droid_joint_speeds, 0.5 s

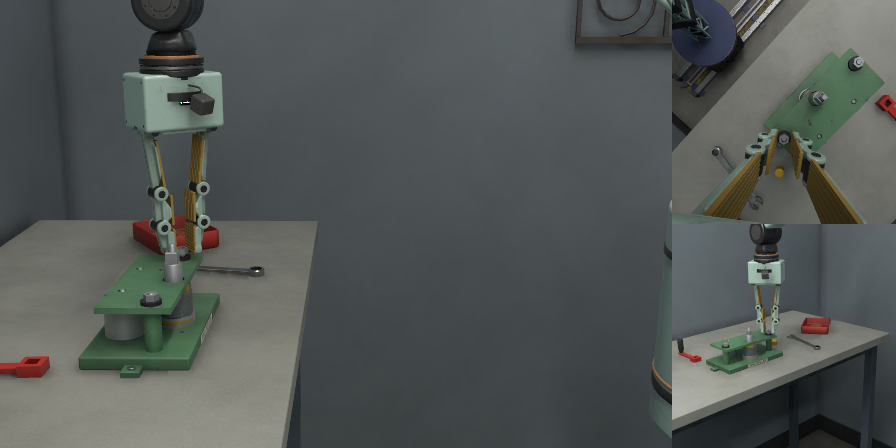R joints 57 45 92 0 43 -128, 490 -706 113, 0 0 -100, 95 -32 0, 26. Torso joints 149. Base. Camera 1315 198 440, -78 -58 -25, -60 80 0

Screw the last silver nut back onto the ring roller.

[0.00, 0.00, 0.00, 0.00, 0.00, -0.07, 0.94, 0.000, 0.000, 0.000, 0.000]
